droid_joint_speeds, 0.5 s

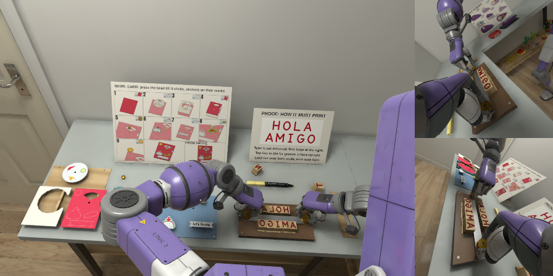R joints 100 50 -107 115 56 -35 22, 432 -80 42, 0 0 -100, 55 83 0, 9, tips 15 30 124, 16 65 125, 7 45 63, -10 43 56. L joints 93 51 -94 101 104 -47 -54, 433 112 42, 0 0 -100, 1 100 0, 10, tips 15 -30 124, 15 -65 125, 6 -45 63, -10 -43 56. Torso joints 457. Base. Camera -17 260 894, 67 -1 -74, 4 -100 5

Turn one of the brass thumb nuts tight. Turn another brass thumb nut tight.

[-0.54, -0.34, 0.46, 0.25, -1.04, -1.60, 2.10, 1.00, 0.000, 0.000, 0.000, -0.001, 0.002, 0.000, 0.000, 0.000, 0.000, 0.000, 0.000, 0.000, 0.08, -0.59, 0.01, -0.72, 0.28, -1.18, -1.69, 1.00, 0.001, 0.002, 0.000, 0.002, 0.004, -0.001, 0.000, 0.000, 0.000, 0.000, 0.000, 0.000, 0.002, 0.000, 0.000, 0.000]
